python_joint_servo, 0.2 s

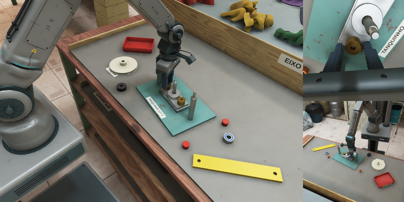R joints 20 35 7 104 -7 41 66, 551 -127 73, 0 0 -100, -96 -26 0, 37. Torso joints 494. Base. Camera 15 -579 661, 50 51 -70, 71 -70 0
arm.servo_j([0.353, 0.615, 0.131, 1.818, -0.115, 0.711, 1.146])
arm.gripper.move(0.037)
torso.move(0.494)
base.move(0.000, 0.000, 0.000)

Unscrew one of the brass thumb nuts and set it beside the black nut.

arm.servo_j([0.281, 0.611, 0.036, 1.818, -0.035, 0.708, 1.517])
